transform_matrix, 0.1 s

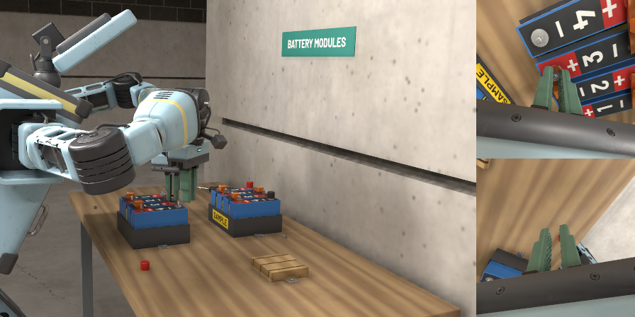R 370 -385 197, 0 0 -100, -73 -68 0, 13. L 434 -76 119, 0 1 -100, -82 57 0, 9. Base. Camera -38 -1511 495, 42 89 -17, 91 -42 3
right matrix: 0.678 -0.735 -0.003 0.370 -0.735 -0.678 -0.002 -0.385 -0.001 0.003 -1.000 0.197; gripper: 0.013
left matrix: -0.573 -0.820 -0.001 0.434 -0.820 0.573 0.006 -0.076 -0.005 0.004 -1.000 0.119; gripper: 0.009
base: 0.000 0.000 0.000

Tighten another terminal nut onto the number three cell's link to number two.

right matrix: 0.678 -0.735 -0.003 0.370 -0.735 -0.678 -0.002 -0.385 -0.001 0.004 -1.000 0.197
left matrix: -0.888 -0.459 -0.003 0.434 -0.459 0.888 0.007 -0.076 0.000 0.008 -1.000 0.119; gripper: 0.000
